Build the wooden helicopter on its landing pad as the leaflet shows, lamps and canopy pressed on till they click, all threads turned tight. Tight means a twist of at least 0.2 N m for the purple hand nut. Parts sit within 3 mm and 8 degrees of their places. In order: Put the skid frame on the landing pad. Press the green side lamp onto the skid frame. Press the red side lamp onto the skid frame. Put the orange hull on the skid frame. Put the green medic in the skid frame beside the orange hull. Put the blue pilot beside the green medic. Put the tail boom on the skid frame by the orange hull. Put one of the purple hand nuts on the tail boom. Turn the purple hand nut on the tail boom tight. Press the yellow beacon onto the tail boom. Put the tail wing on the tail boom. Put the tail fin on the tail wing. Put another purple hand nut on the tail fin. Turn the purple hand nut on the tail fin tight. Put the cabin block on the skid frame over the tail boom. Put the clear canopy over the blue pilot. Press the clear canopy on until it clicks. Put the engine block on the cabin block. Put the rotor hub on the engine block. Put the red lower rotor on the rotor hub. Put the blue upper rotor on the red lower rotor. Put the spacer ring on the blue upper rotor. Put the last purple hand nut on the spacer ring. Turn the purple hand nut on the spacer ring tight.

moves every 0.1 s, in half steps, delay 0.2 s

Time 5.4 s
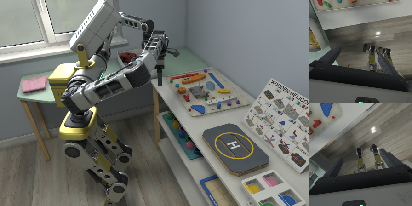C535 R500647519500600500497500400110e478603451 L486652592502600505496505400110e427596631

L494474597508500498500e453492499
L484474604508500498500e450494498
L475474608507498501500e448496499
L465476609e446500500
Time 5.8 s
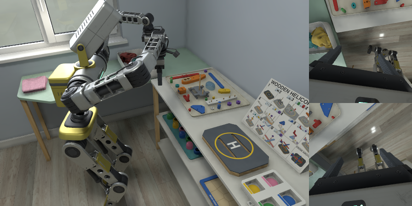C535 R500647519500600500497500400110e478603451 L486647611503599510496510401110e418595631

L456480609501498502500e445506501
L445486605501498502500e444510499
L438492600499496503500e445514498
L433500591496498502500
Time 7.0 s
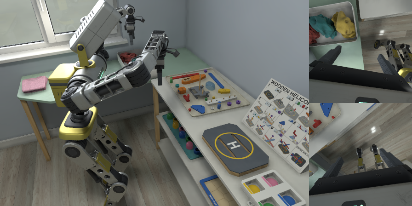C535 R500647519500600500497500400110e478603451 L452646662500600502499502400110e388604631

L493504504
hold
L500500500
hold
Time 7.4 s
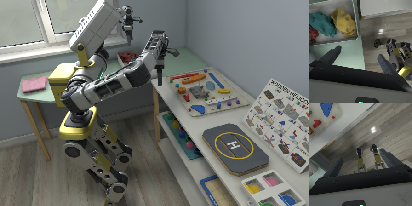C535 R500647519500600500497500400110e478603451 L449648664500600500498500400110e386606631

hold
B505500494
B514500482
L506500499 B526499466
B537498452
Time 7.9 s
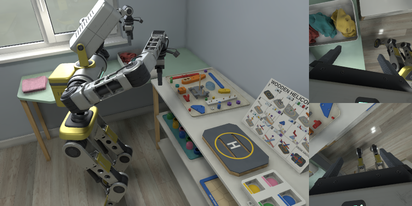C535 R501646518500600500496500400110e478603451 L451648664500600500497500400110e387606631

R503502496 L505500497 B547498440
B553497432
L504500498 B556496428
B556496427
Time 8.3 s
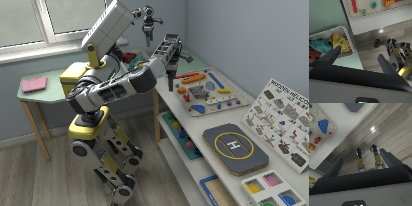C535 R517646501500600500481500402110e484602439 L491648653500600500482500402110e418606630

B554497430
B549497436
B542497445
B532498458
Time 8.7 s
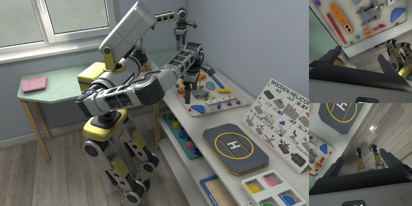C535 R536647473500600500460500408110e490603420 L542648627500600500462500408110e466606621

B521499472
L496500504 B509500488
R498498505 L494500505
hold
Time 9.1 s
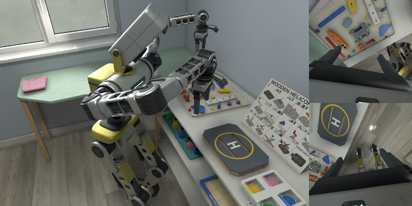C535 R543647456500600500450500413110e492603407 L567648608500600500452500413110e495606609

hold
hold
hold
R500500500
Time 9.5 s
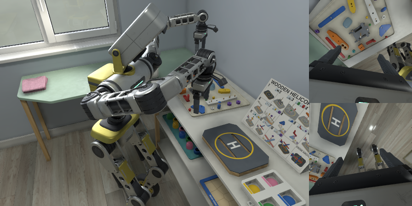C535 R543647457500600500450500413110e492603407 L565648609500600500452500412110e494606609

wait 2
R488500486 L502516499
R473500469 L504534498
R458500447 L505556497
R447500433 L507574496500500500460
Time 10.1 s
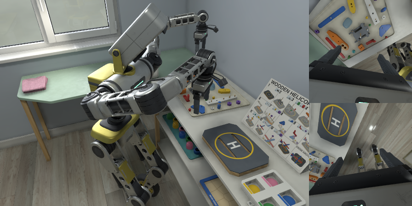C535 R542647456500600500451500413110e491603406 L566649609500600500452500412110e495606609

R437500422 L507586496500500500460
R431500416e424506428 L508588498500500500460
R431500414e418508433 L508578498500500500460
R431498414e414514440 L505562497
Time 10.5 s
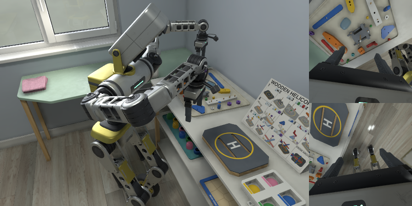C535 R531647443500600500450500413110e481604392 L567664609500600500452500412074e495609610

R430500412e410520444 L504544498
R432500411e406522450 L502528499
R432500413 L502514499
R431500414
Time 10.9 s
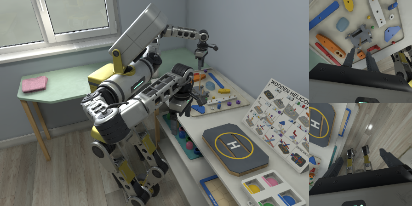C535 R516647424500600500451500413110e462607379 L568678608500600500452500412034e498612611

R431500414
R430498412
R431500414
R431500414
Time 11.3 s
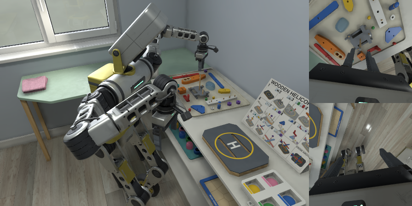C535 R501647406500600500450500413110e441613371 L569680608500600500452500412034e498612611

R432500413
R432500413
R439500421e432520511
R447500433e444508514
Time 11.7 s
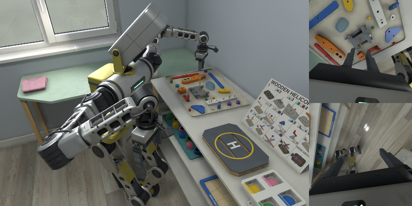C535 R487647387500600501451501413110e422621370 L569679608500600500452500412034e498612611

R458500447e455502513
R470500461e471500510
R485500478e483498506
Re496498502
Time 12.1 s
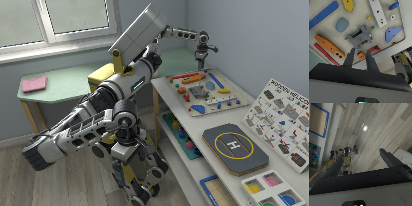C535 R475647372500600501451501413110e410624373 L569679608500600500452500412034e498612611

hold
hold
L500514500500500500492
L500532500
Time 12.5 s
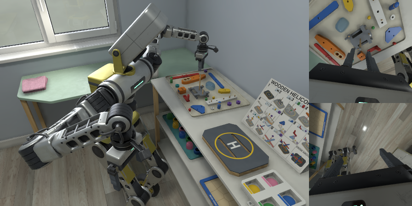C535 R473647370500600500451500413110e408623374 L569679608500600500452500412034e498612611

L500552500
L501562502
L499566503
L498564501
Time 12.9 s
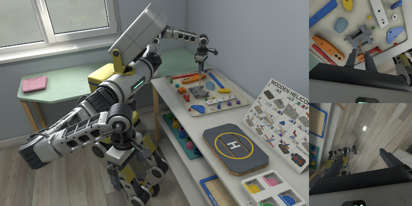C535 R473647370500600500450500413110e408623374 L569686608500600500452500412026e499613611

L500554500
L500542500
L500530500
L500522500
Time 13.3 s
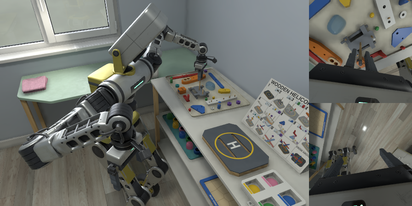C535 R473647370500600500450500413110e408623374 L569699608500600500452500412026e503616611

L500512500
hold
hold
L500500500500500500474
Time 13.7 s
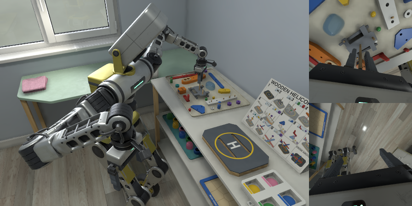C535 R473647370500600500450500413110e408623374 L569704608500600500452500412026e504617611

hold
hold
hold
hold
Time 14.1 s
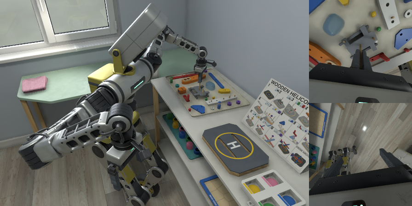C535 R473647370500600500450500413110e408623374 L569704608500600500452500412007e504617611

hold
L500482496
L503464487500502500500
L508454462500512500500
L510456435500526500500
R500500500 L513466418500544500500
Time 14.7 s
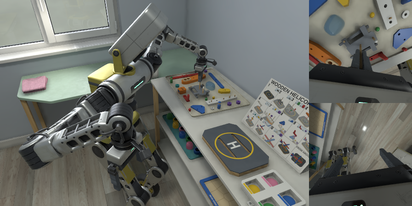C535 R473647370500600500450500413110e408623374 L569700607500600500451500413008e503616611

L516476412500558500500
L517482409498564501500
L516482410498566501500
L516482410499566498500
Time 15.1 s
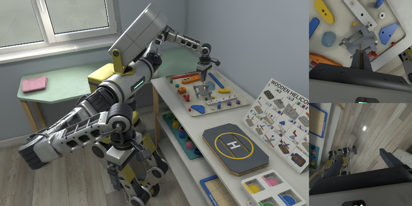C535 R473647370500600500450500413110e408623374 L572693591500600501428500431008e506616610

L516482410499566498500
L516482410500566500500
L516482410500564500500
L517484409498564501500
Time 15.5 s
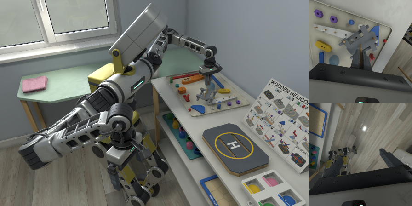C535 R473647370500600500450500413110e408623374 L575689572500600500404500473008e514621609

L516484407498566501500
L516488407500566500500
L515492408500566500500
L516498410500564500500e566540445
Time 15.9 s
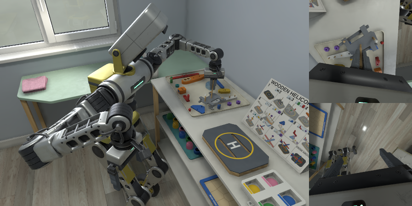C535 R473647370500600500450500413110e408623374 L578686553500600500402500521008e528631603

L517500409499564498500
L516504407499566498500
L515508408498566501500
L515510408498566501500
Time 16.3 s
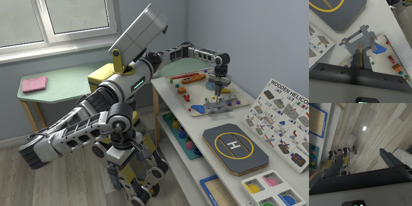C535 R473647370500600500450500413110e408623374 L582685533500600500423500564008e542640592

L515510408500566500500
L515510408500566500500
L516510410499566498500
L516512410499566498500
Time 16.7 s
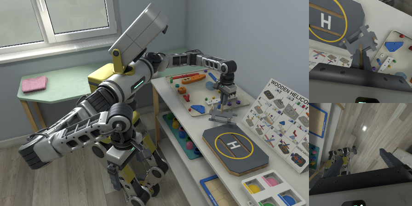C535 R473647370500600500450500413110e408623374 L585687513499600500463499593008e553646576

L516510410499564498500
L514510411500564500500
L515510417500560500500
L513514427498542501500
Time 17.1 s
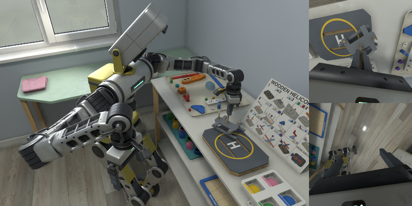C535 R473647370500600500450500413110e408623374 L588689494500600501510499599008e559649558

L510516439497524499500
L506520462499512498500
L504520480
L504514494
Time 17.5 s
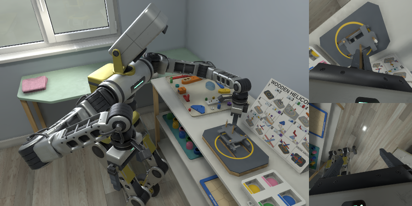C535 R473647370500600500450500413110e408623374 L591692478499600500542500591008e561649542

L501506497
hold
hold
hold
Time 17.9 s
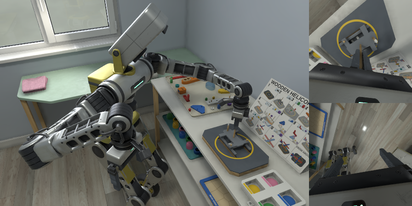C535 R473647370500600500450500413110e408623374 L592695475500600500543500590008e561650540

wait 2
L497500499503500501500
L496502496505500502500
L495502494508498503500
L498502496508498503500
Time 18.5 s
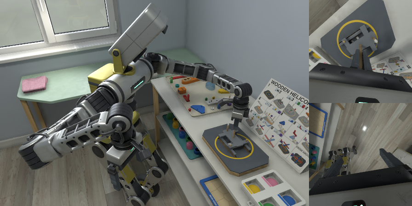C535 R473647370500600500450500413110e408623374 L591695475500600501543499590008e561650539

L504502500503500501500
L505504502
L498504501
L494502496
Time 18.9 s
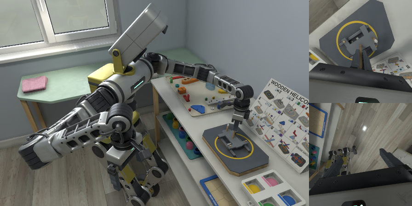C535 R473647370500600500450500413110e408623374 L591696475498600505543496590008e561650536

L499504498
L504502498
L504502496
L504502489
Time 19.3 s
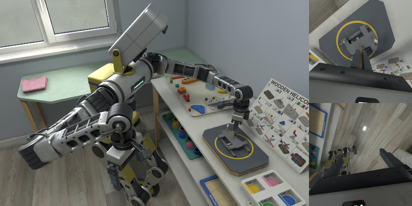C535 R473647370500600500450500413110e408623374 L591697474499600505543496590008e561650536

L501504493497500499500
L500504500495500498500
L499506503492500497500
L498506505
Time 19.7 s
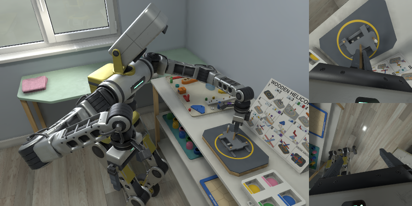C535 R473647370500600500450500413110e408623374 L592698473499600504543497590008e561651535

L497506504495500498500
L499502503
hold
hold
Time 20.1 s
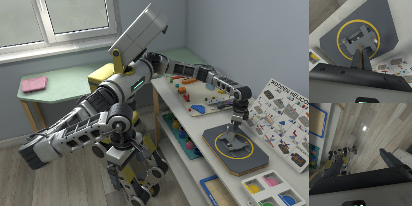C535 R473647370500600500450500413110e408623374 L591699474500600500543500590008e561652539

L500500500500500500512
hold
hold
hold
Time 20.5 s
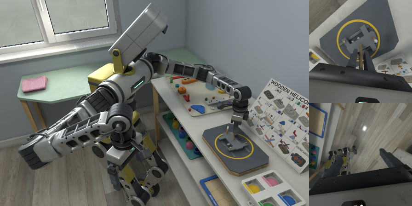C535 R473647370500600500450500413110e408623374 L591699474500600500543500590020e561652539

L500482500
L500460500
L500430500e508464498
L499412503e510454497
L499402516500498500500e510442511
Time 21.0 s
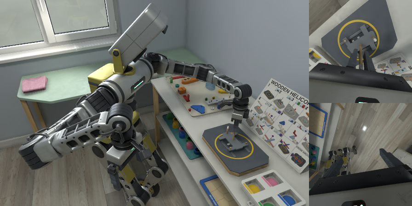C535 R473647370500600500450500413110e408623374 L591695474500600500543500590020e561650539

L495408536500496500517e508432534
L493440568500488500500e501446569
L490480597501478502500e490476597
L487504609501474502500e481494605
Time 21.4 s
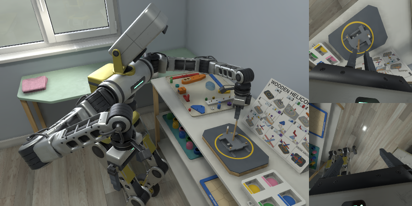C535 R473647370500600500450500413110e408623374 L591676478500600500542500591036e563638542

L485514610500474500500
L486520607500476500500
L488528606501476502500
L489536604501476502500
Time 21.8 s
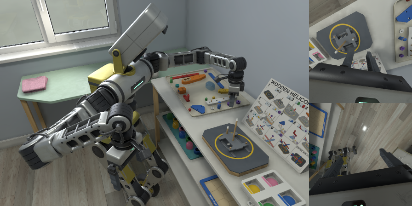C535 R473647370500600500450500413110e408623374 L588674499501600500525500597037e559636563

L488542602501474502500
L488544602500474500500
L488546602500474500500
L488546602500476500500
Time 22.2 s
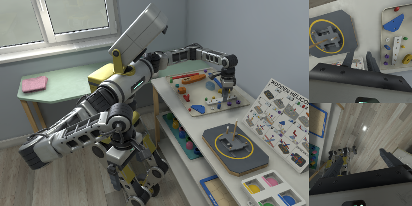C535 R473647370500600500450500413110e408623374 L586681522500600500507500600037e549637583

L487546600500476500500
L487546600500476500500
L487546600501474502500
L489546599501474502500
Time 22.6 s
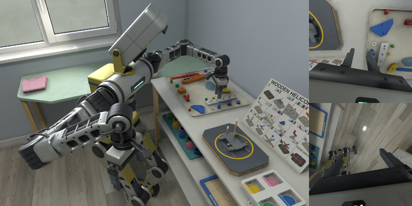C535 R473647370500600500450500413110e408623374 L583691543500600500489500599037e536635598

L489546599500476500500
L489544599500476500500
L488542597500476500500
L491538585500480500500
